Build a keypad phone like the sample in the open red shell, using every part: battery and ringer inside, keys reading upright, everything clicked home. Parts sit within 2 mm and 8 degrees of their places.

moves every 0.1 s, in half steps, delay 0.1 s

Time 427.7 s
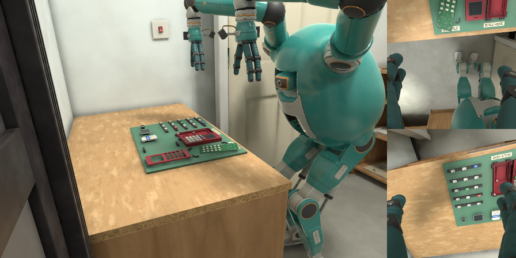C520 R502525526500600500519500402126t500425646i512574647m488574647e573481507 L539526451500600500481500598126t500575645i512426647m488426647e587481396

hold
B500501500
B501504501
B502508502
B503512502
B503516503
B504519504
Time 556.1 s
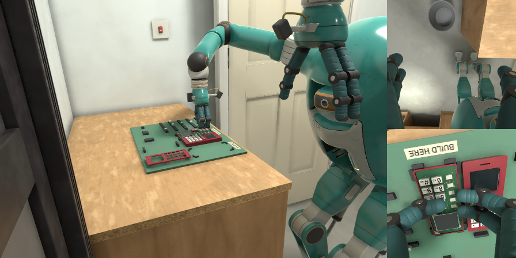C520 R504577475501600493523493403013t500484629i512514631m488514630e534496543 L550526359501600500469500595126t500575645i512426647m488426647e604480310

R500516500e497498495
R501514502
R500512500
R500516503t500500501
R500520503
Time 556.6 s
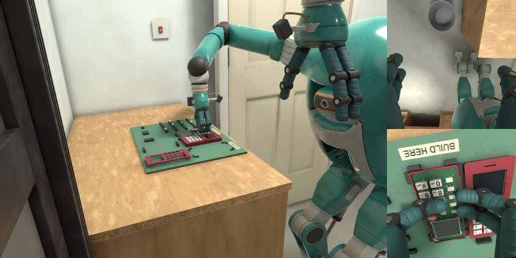C520 R504580475501600493523493403012t500485628i512514631m488514630e533496542 L550526359500600500469500595126t500575645i512426647m488426647e604481310

R501520502t500498504
hold
Rt500495507
hold
Rt500494508
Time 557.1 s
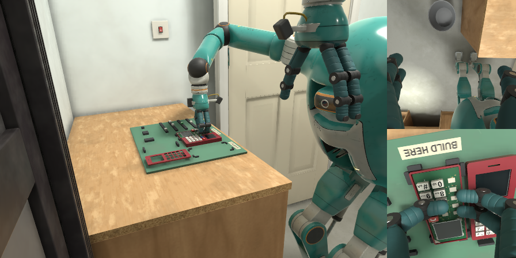C520 R503581475500600494523494403009t500488625i512514631m488514630e533496542 L550526359500600500469500595126t500575645i512426647m488426647e604481310

R503508500t500493509
R500488500t500492509
R487470506t500492508
R456464521500502500500t500494505
R431470531t500501498
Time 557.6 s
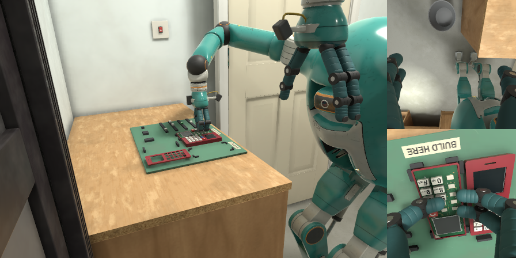C520 R503579475501600494523494403014t500483633i512514631m488514630e534496543 L550526359501600500469500595126t500575645i512426647m488426647e604481310

R416482537499502498500t500504495
R411494540500504500500
R413502539
R422504535t500501499e478508476
R435508529500502500500e480504475
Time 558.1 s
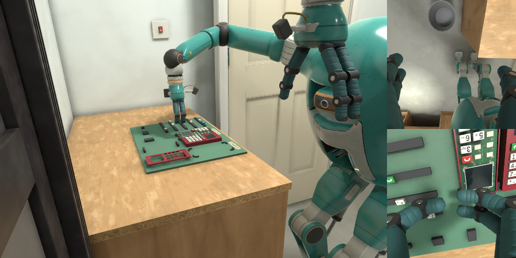C520 R480574486501600493521493402013t500484630i512514631m488514630e531497540 L550526359500600500469500595126t500575645i512426647m488426647e604481310

R447510522e483508480
R464510515
R478510510
R491506504
hold
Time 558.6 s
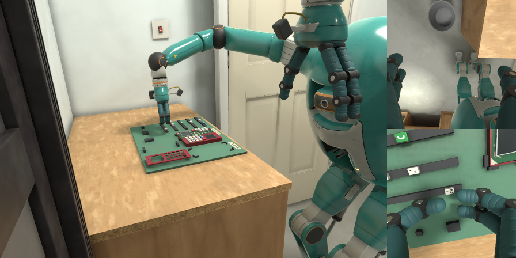C520 R468576491502600493520493402013t500484630i512514631m488514630e527499535 L550526359500600500469500595126t500575645i512426647m488426647e604481310

hold
R500512500
R500522500500498500500
R500524500
R500518500
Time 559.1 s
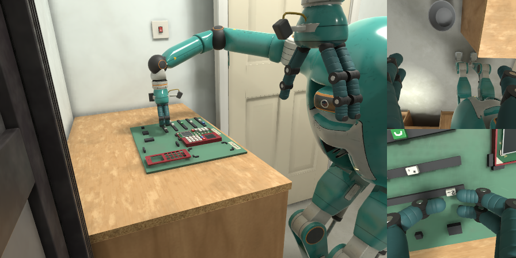C520 R467579491501600493520493402013t500484630i512514631m488514630e526500535 L550526359501600500469500595126t500575645i512426647m488426647e604481310

R500512500
R500508500
hold
hold
hold
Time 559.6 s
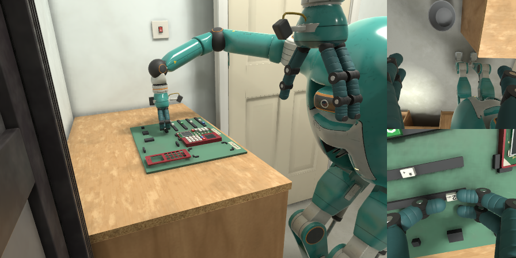C520 R467582491501600493521493402013t500484630i512514631m488514630e526501534 L550526359501600500469500595126t500575645i512426647m488426647e604481310

Rt500505500i500495500m500495500
hold
Rt500505500i500495500m500495500
Rt500499499i500499499m500495500
Rt500499499m500495500
Rt500501499i500498499m500500499
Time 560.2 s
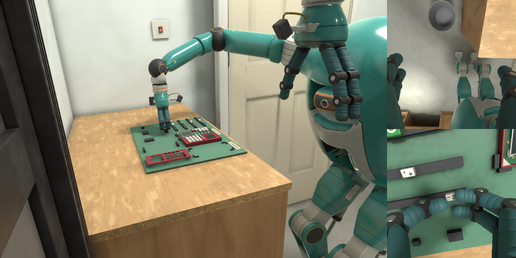C520 R467582491501600493521493402006t500487630i512512631m488508631e526501535 L550526359501600500469500595126t500575645i512426647m488426647e604481310

Rt500504498i500497499m500500499
Rt500505498m500500499
R500496500i500496498
R500490500
R500484500
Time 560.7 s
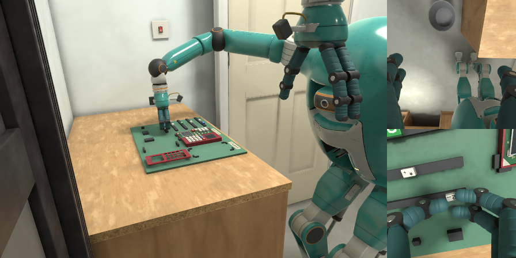C520 R467581491501600493521493402005t500488630i512512632m488507630e526501535 L550526359501600500469500595126t500575645i512426647m488426647e604481310

R500480500t500503498
R500482500
hold
hold
hold
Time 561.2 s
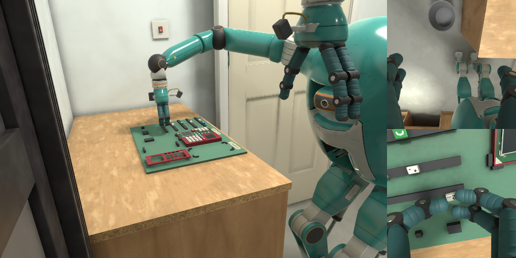C520 R467577491501600493521493402005t500488630i512512632m488506630e527500535 L550526359501600500469500595126t500575645i512426647m488426647e604481310

R515496494
R531490485
R548486478501502502500
R563490471500504500500
R573494469499504498500
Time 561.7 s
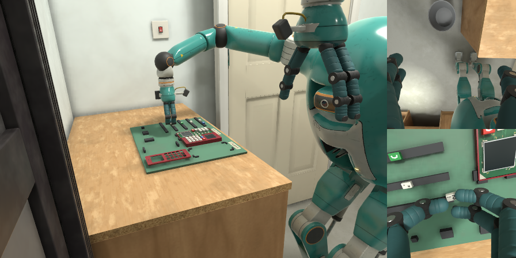C520 R475575488500600494520494402005t500488630i512512632m488506630e529498538 L550526359501600500469500595126t500575645i512426647m488426647e604481310

R578498465499504498500
R574502466500506500500
R565506471
R550510477499502498500e506494505
R534514486499502498500e503492500
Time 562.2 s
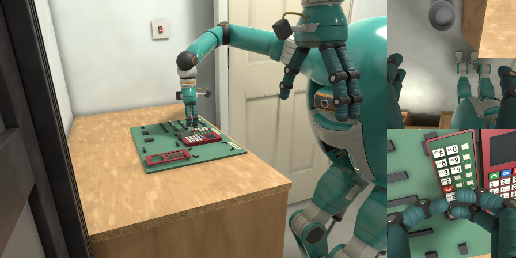C520 R493575480500600494516494401005t500488630i512512632m488506630e534496543 L550526359501600500469500595126t500575645i512426647m488426647e604481310

R519516492e498500497
R507516495
R502514499
R500512500
hold
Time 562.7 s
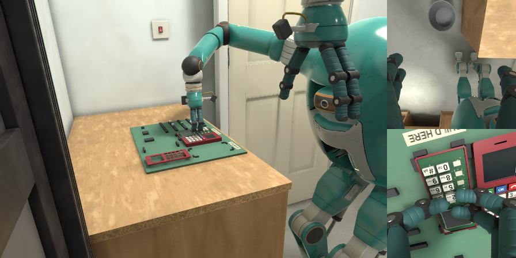C520 R498580477501600493515493401005t500488630i512512632m488506630e533496542 L550526359501600500469500595126t500575645i512426647m488426647e604481310

hold
Rt500502500
Rt500501500i500498499
Rt500499500i500501500m500501500
Rt500498500i500503500m500503500
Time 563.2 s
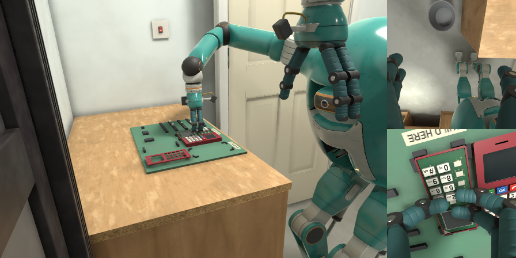C520 R498580477501600493515493401004t500488630i512513632m488506630e533496542 L550526359500600500469500595126t500575645i512426647m488426647e604481310

Rt500496500i500504500m500504500
hold
Ri500501500
Rt500497501
R498500501
R498494501t500497501
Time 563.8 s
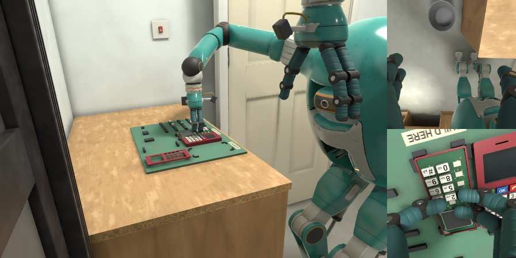C520 R498580477501600493515493401011t500484629i512516632m488510630e533496542 L550526359501600500469500595126t500575645i512426647m488426647e604481310

R502488499
R510482486t500501500m500503500
R514480475m500504501
R511488480i500499499
hold
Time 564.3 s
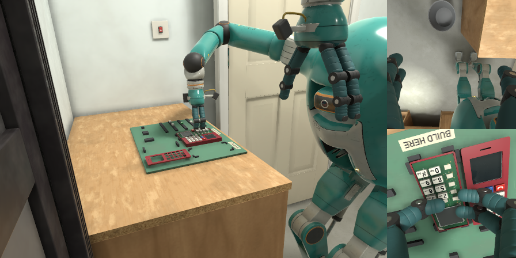C520 R500577475501600493515493401013t500483629i512516632m488512630e533495542 L550526359501600500469500595126t500575645i512426647m488426647e604481310

hold
hold
R499508498
R499518498
R500518500
R500514500
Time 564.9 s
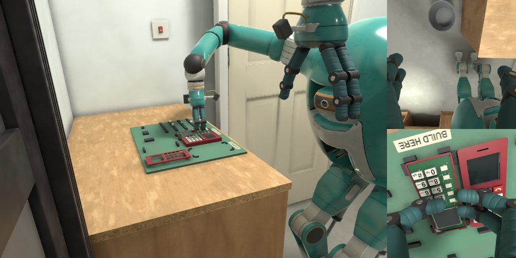C520 R500578474501600493515493401013t500484629i512515631m488514630e532496541 L550526359500600500469500595126t500575645i512426647m488426647e604481310

R501514502
R500514503
R500518503
R500522503t500499503
R500520500500500500500t500497505
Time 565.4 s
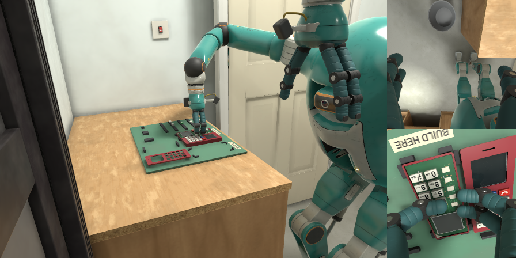C520 R500581474501600493515493401011t500486626i512515631m488514630e532497541 L550526359500600500469500595126t500575645i512426647m488426647e604481310

R500516500
Rt500495507
Rt500495508
R502514499t500494509
R500496500t500493509
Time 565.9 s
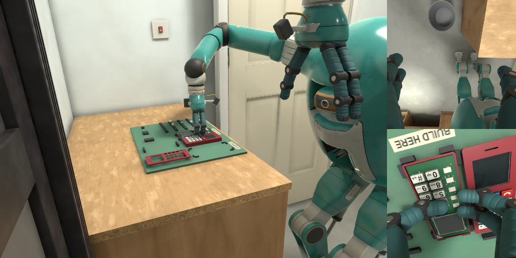C520 R500581474500600494515494401010t500487625i512515631m488514630e531497541 L550526359500600500469500595126t500575645i512426647m488426647e604481310

R501476504t500492509
R504466534499498498500
R511466568500496500500t500499500
R516478589500496500500t500503496
R514492593500494500500t500504495
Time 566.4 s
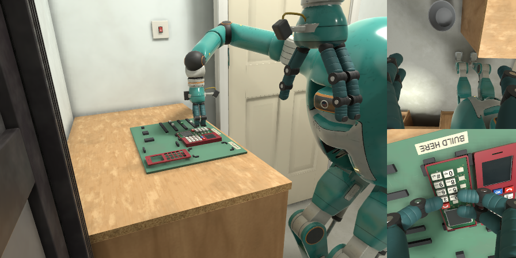C520 R501575482501600494516494402017t500480634i512515631m488514630e538495547 L550526359501600500469500595126t500575645i512426647m488426647e604481310

R511502582
R509508569500496500500
R508512550
R506512533
R503508518
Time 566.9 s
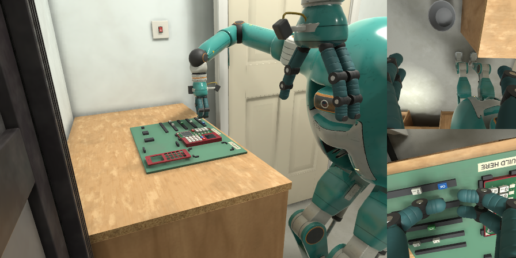C520 R504575503500600493520493402013t500484630i512515631m488514630e553495559 L550526359500600500469500595126t500575645i512426647m488426647e604481310

hold
hold
R500512500
R500522500
R500522500
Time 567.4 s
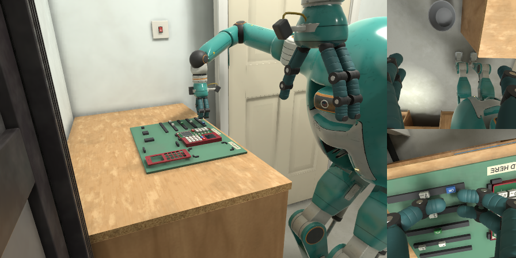C520 R505577505500600493520494402013t500484630i512515631m488514630e554495560 L550526359500600500469500595126t500575645i512426647m488426647e604481310

R500518500
R500512500
R500508500
hold
hold
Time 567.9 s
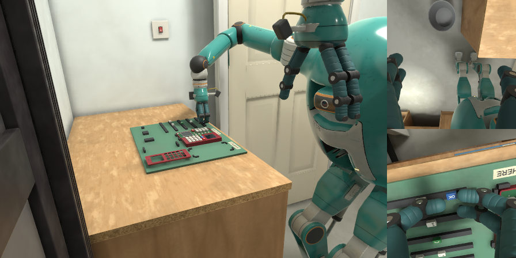C520 R505581505500600494520494402013t500484630i512515631m488514630e553496559 L550526359501600500469500595126t500575645i512426647m488426647e604481310

hold
Rt500504500i500495500m500495500
hold
Rt500504500i500495500m500495500
Rt500501500m500495500
Rt500499499i500499499m500495500
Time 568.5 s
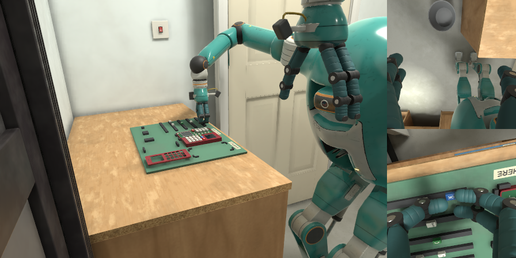C520 R505582505500600494520494402006t500487630i512512631m488509631e553496559 L550526359501600500469500595126t500575645i512426647m488426647e604481310

Rt500500499m500498500
Rt500502498i500497498m500500499
Rt500504498m500500498
R500496500m500500499
R500490500i500496499
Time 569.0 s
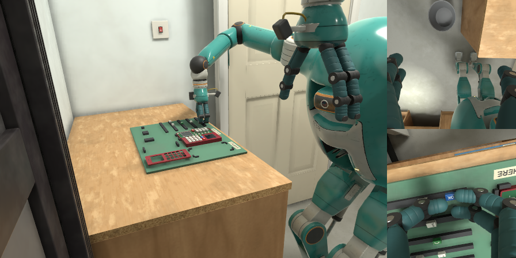C520 R505582505500600494520494402005t500487629i512512631m488506629e553496559 L550526359501600500469500595126t500575645i512426647m488426647e604481310

R500484500
R501480502i500495498
R500484500t500503499m500499500
R500492497
hold
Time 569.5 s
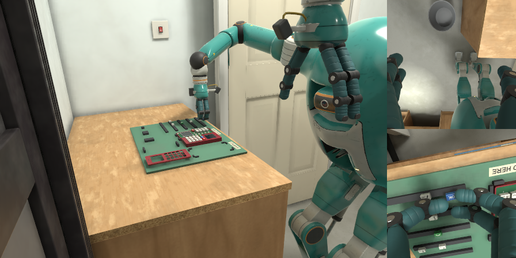C520 R505578505500600494520494402004t500487629i512512632m488506629e554496560 L550526359500600500469500595126t500575645i512426647m488426647e604481310

R500500500
hold
R496498491
R492492474
R484488453
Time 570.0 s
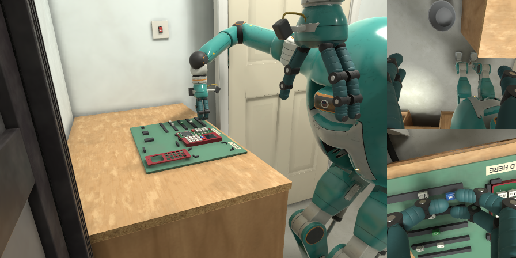C520 R504577503500600494520494402004t500487630i512512632m488505629e553496559 L550526359501600500469500595126t500575645i512426647m488426647e604481310

R476490434e445492460
R472494422500498500500
R470498416
R475506425
R480510443
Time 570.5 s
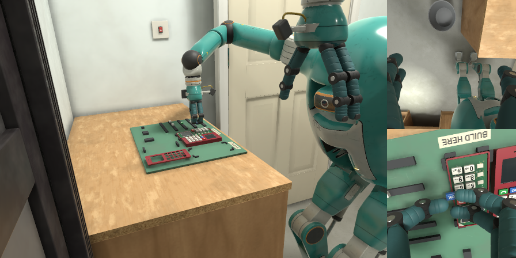C520 R497575483501600494521494402004t500487630i512512632m488505629e539495548 L550526359501600500469500595126t500575645i512426647m488426647e604480310

R489514464i500494497
R495516482
R497516492
R499514498
R500508500
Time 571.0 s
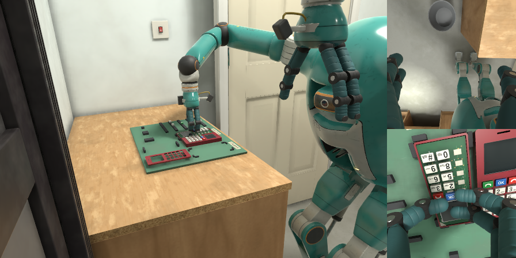C520 R495579476501600494521494402004t500487630i512512632m488505629e532496541 L550526359501600500469500595126t500575645i512426647m488426647e604480310

hold
hold
Rt500501499i500497498
Rt500500499i500499500
Rt500498500i500502500m500502500
Rt500497500i500503500m500503500
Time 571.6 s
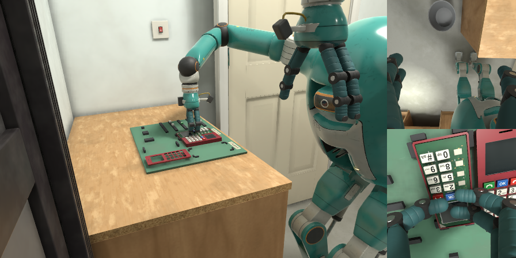C520 R495580476501600493521494402004t500487630i512512632m488505629e531497540 L550526359501600500469500595126t500575645i512426647m488426647e604480310

Rt500496500i500504500m500506500
Rt500498500m500506500
hold
hold
R500498500
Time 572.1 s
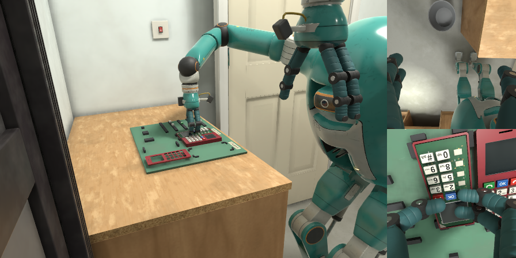C520 R495580476501600493521493402012t500484629i512516632m488512629e531497540 L550526359501600500469500595126t500575645i512426647m488426647e604480310

R500492500
R504484492i500499499m500501501
R513480481
R517484479m500502501
R508494487
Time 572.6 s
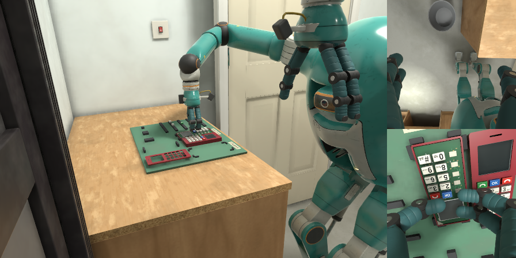C520 R496578475501600493521493402013t500484629i512516632m488513630e531496540 L550526359501600500469500595126t500575645i512426647m488426647e604480310

hold
hold
hold
R500508500
R500518500
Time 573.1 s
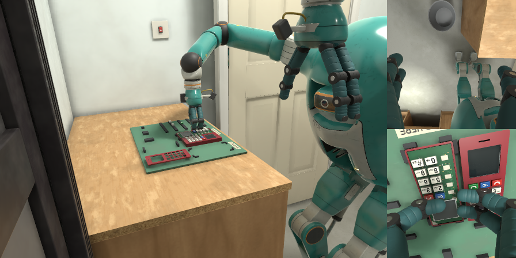C520 R498576473501600493521493402014t500484629i512515631m488514630e531496540 L550526359501600500469500595126t500575645i512426647m488426647e604480310

R500518500
R500516500e497500495
R501514502e498500497
R501514502e498502497
R501518502
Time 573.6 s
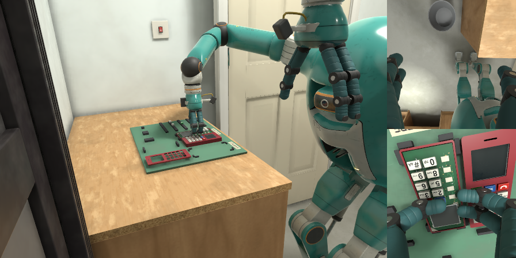C520 R497580473500600494521494402013t500485628i512515631m488514630e530496539 L550526359500600500469500595126t500575645i512426647m488426647e604480310

R501520502t500499503
R501520502
Rt500498505
Rt500497506
Rt500496507
R502514499t500495508
R502496499t500494509
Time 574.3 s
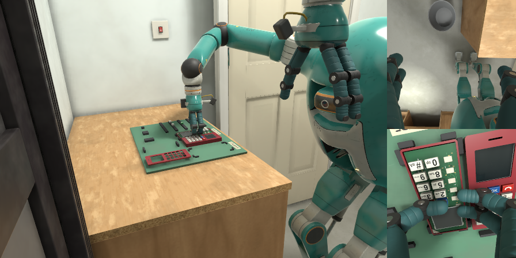C520 R497581474500600494521494402010t500487625i512515631m488514630e530497539 L550526359500600500469500595126t500575645i512426647m488426647e604481310

R497476502t500494509
R479466527t500494506
R459464553499500498500t500499500
R447476571t500502496
R442490577t500503495
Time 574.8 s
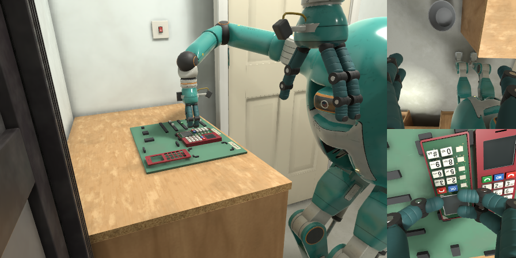C520 R493575479501600494521493402017t500481634i512515631m488514630e533495542 L550526359500600500469500595126t500575645i512426647m488426647e604481310

R441498576500502500500
R444502571
R452506560e500500500
R459510550
R471512535
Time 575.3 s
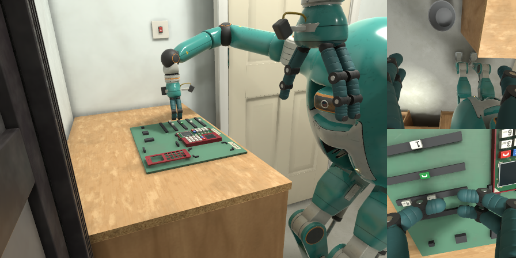C520 R479574497502600493520493402013t500484630i512515631m488514630e535497545 L550526359500600500469500595126t500575645i512426647m488426647e604481310

R483514524
R492506513
R498502504
hold
hold
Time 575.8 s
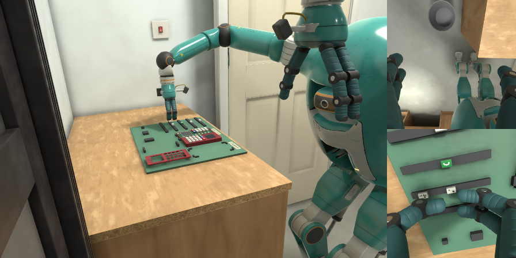C520 R473576505501600493520493402013t500484629i512515631m488514630e535498545 L550526359501600500469500595126t500575645i512426647m488426647e604481310

R500512500
R500522500
R500524500
R499518498
R500512500
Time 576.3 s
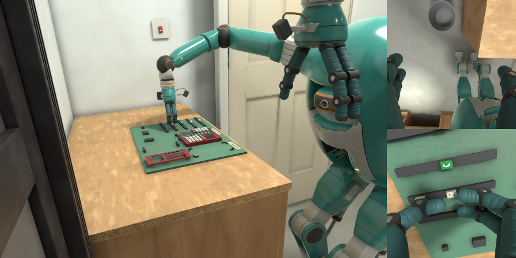C520 R473580505501600493520493402013t500484629i512515631m488514630e534499544 L550526359501600500469500595126t500575645i512426647m488426647e604481310

R500506500
R500504500
hold
hold
Rt500504500i500495499m500496500
Rm500495500
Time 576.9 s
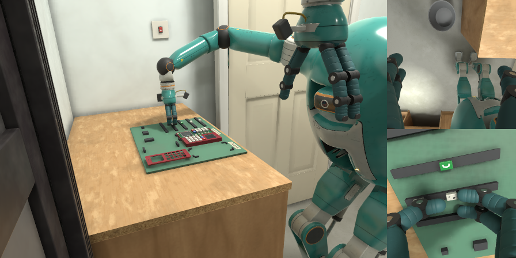C520 R473582505501600493520493402013t500484629i512515631m488514630e534499544 L550526359500600500469500595126t500575645i512426647m488426647e604481310

Rt500504500i500495499
Rt500501500i500498500m500495500
Rt500499500i500500499m500495500
hold
Rt500501500i500499500m500501500
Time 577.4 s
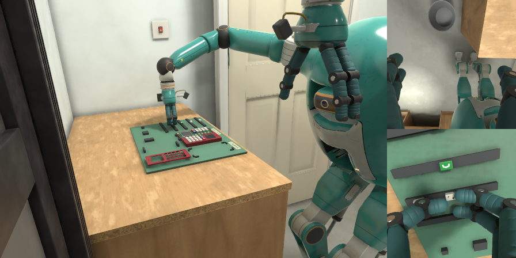C520 R473582505501600493520493402006t500487630i512512631m488508630e534499544 L550526359501600500469500595126t500575645i512426647m488426647e604481310

Rt500503498i500497499m500500499
R500498500t500504498m500499499
R500492500i500496498
R500486500
R500482500
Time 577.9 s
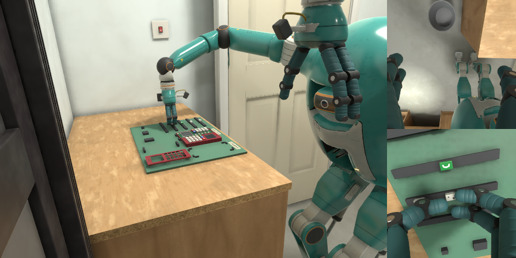C520 R473581505501600493520493402005t500487629i512512631m488506630e534499544 L550526359501600500469500595126t500575645i512426647m488426647e604481310

R500480500
R500488500
hold
hold
R514494488
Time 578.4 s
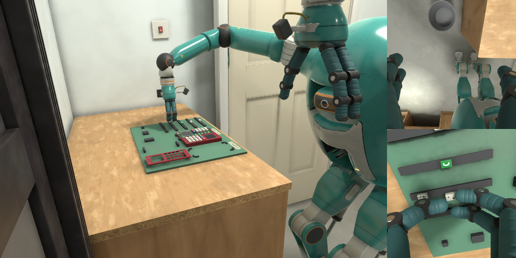C520 R473577505501600493520493402004t500487629i512512631m488506629e534498545 L550526359501600500469500595126t500575645i512426647m488426647e604481310

R528490478
R542488466
R553490458
R564492448500502500500
R570494444
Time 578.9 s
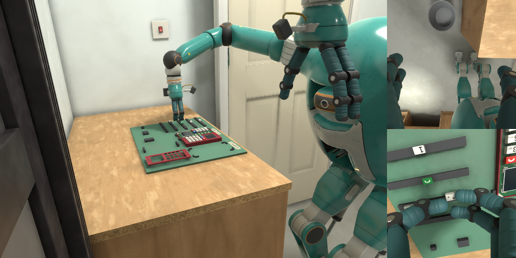C520 R482575497501600493520493402004t500487629i512512631m488506629e537497547 L550526359501600500469500595126t500575645i512426647m488426647e604481310

R572498442
R572502442499502498500e498490494
R565504447
R556506454
R542512466500502500500
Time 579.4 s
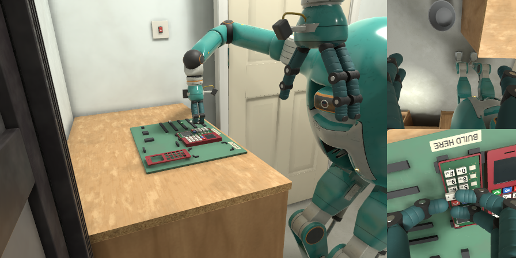C520 R500575483501600493518493402004t500487629i512512631m488506629e538494547 L550526359501600500469500595126t500575645i512426647m488426647e604481310

R530516477
R516516489499500498500
R507516495
R502514499
R500510500
